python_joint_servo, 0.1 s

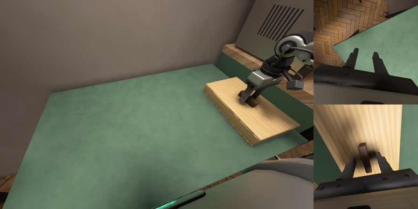R joints 85 97 -88 107 -90 87 9, 321 -490 75, 0 0 -100, -1 100 0, 56. L joints 117 87 -99 129 -77 103 -83, 300 340 172, 0 0 -100, 80 -60 0, 40. Torso joints 344. Base. Head -17 49. Camera 115 -23 414, 63 -20 -75, -30 -95 0
right.servo_j([1.478, 1.688, -1.531, 1.862, -1.575, 1.520, 0.166])
right.gripper.move(0.056)
left.servo_j([2.037, 1.516, -1.721, 2.250, -1.348, 1.799, -1.454])
left.gripper.move(0.040)
torso.move(0.344)
base.move(0.000, 0.000, 0.000)
head.move(-0.302, 0.849)

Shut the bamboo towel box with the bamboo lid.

right.servo_j([1.542, 1.690, -1.476, 1.865, -1.548, 1.635, 0.166])
left.servo_j([2.043, 1.513, -1.717, 2.247, -1.341, 1.807, -1.453])
torso.move(0.341)
